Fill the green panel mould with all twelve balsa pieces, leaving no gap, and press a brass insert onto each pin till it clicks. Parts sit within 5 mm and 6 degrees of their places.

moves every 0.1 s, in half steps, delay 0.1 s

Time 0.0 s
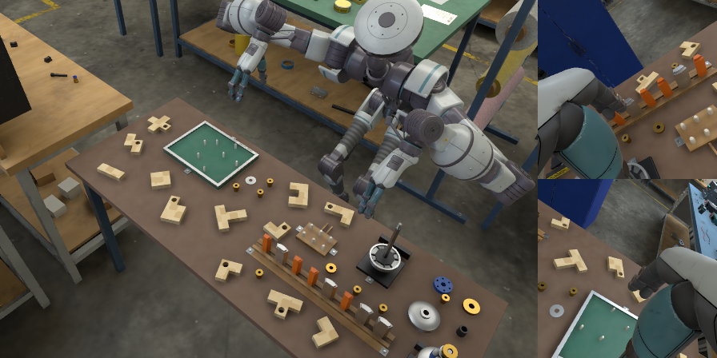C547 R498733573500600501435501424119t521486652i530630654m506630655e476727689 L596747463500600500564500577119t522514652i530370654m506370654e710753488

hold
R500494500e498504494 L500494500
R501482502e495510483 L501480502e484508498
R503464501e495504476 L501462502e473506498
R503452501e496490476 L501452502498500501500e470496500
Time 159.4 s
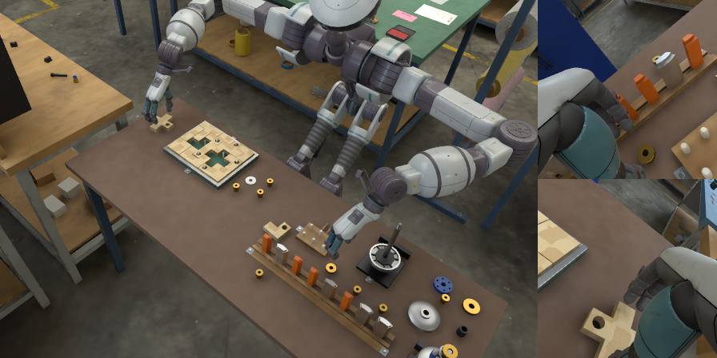C547 R407797611500600500446500416078t521509654i530608655m506607655e456729741 L573783443500600500577500564049t521477653i530408655m505408655e701719499

Rt500489500i500510500m500511500
Rt500489499i500511499m500511499
Rt500489499i500510500m500510500
Rt501490498i500510499m500511500
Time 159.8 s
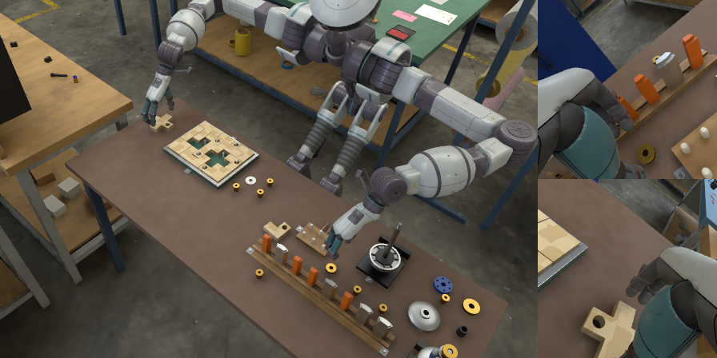C547 R407797611500600500446500416106t521495654i530622654m505621655e456729741 L573783443500600500577500564049t521477653i530408655m505408655e701719499

hold
Rt500497499
hold
hold
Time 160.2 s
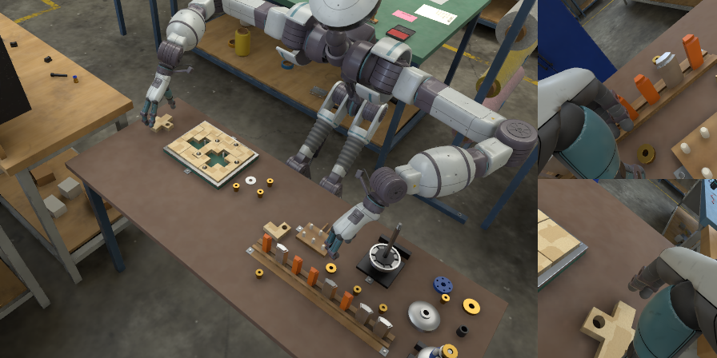C547 R407797611500600500446500416119t521486652i530629654m505630655e456729741 L573783443500600500577500564049t521477653i530408655m505408655e701719499

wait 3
R500512500t500508502i500497501m500497500
R500524500t500510502i500495501m500495500
R500532500t500508501
R500530500497500499500t500505500i500496500m500496500
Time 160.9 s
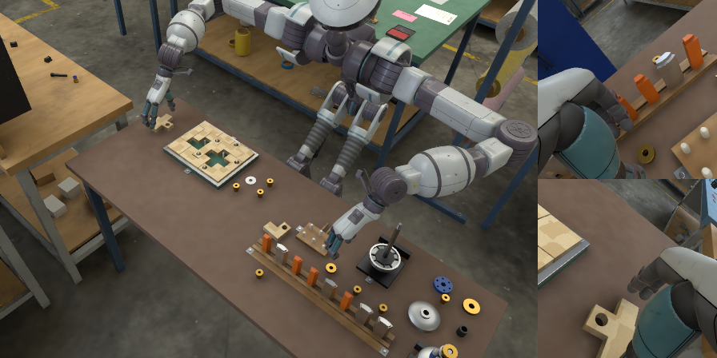C547 R407801611500600500446500416109t521496654i530624655m505626655e456728741 L573783443500600500577500564049t521477653i530408655m505408655e701719499

R500526500t500503500i500496500m500496500
R501518502t500504500i500496500m500496500
R500508500t500504500i500496500m500496500
Rt500499500i500501500m500496500
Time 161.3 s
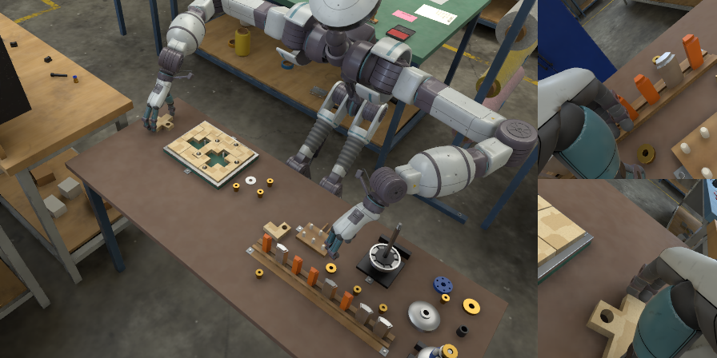C547 R407805611501600499446500416102t521499653i530620655m506621655e456728740 L573783443500600500577500564049t521477653i530408655m505408655e701719499

Rm500495500
Rt500504501i500497501m501500500
Rt500512501i500493501m501500500
Rt500516501i500491501m500498500
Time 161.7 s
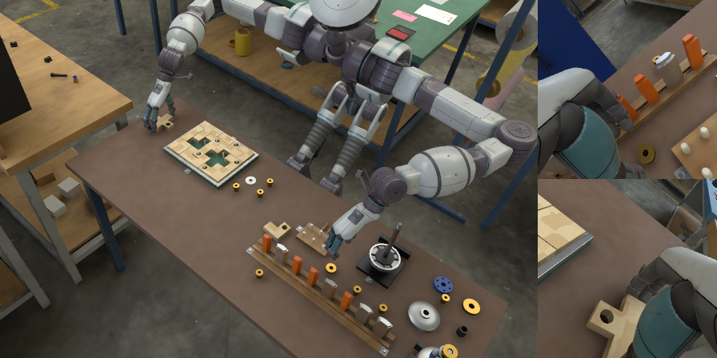C547 R407805611501600499446500416101t521499654i530619655m506621655e456728740 L573783443500600500577500564049t521477653i530408655m505408655e701719499

Rm500496500
R500494500i500491501
R500482500t501512501
R503462497500498500500
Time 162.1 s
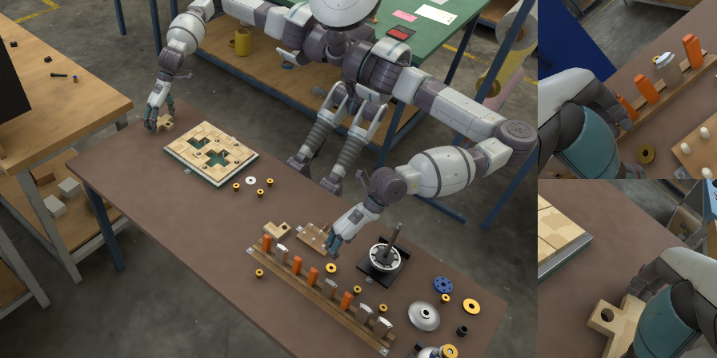C547 R407804611501600499446500416099t521501654i530619655m506621654e456728741 L573783443500600500577500564049t521477653i530408655m505408655e701719499

R510440492500494500500e506508504
R527426476500482500500
R553424455500466500500
R577436434500450500500
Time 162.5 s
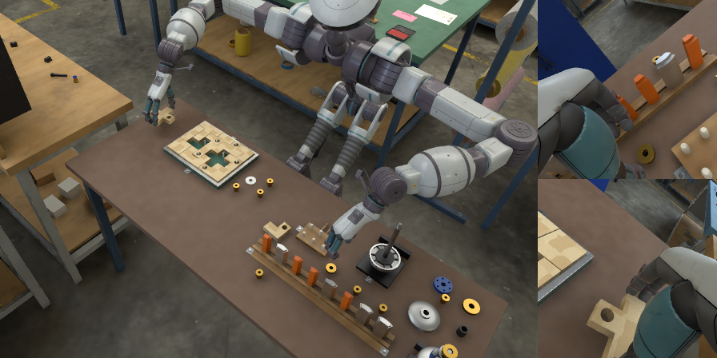C547 R412790606500600499457499410099t521501654i530619655m506620654e455728740 L573783443500600500577500564049t521477653i530408655m505408655e701719499

R590450420500440500500
R599466414499436498500
R602480411501434497500
R602490411501432497500
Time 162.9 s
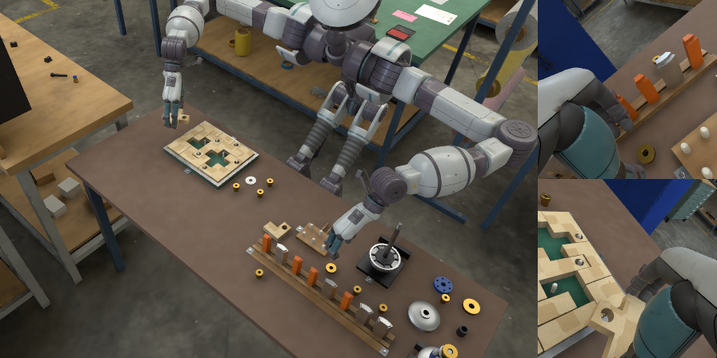C547 R431782590500600500498500400099t521501654i530619655m506620654e446723728 L573783443500600500577500564049t521477653i530408655m505408655e701719499

R604500410499432498500e439460398 Le500502500
R602508411499432498500e442458385
R602514411499434498500e443464372
R599526414501436497500e448474368
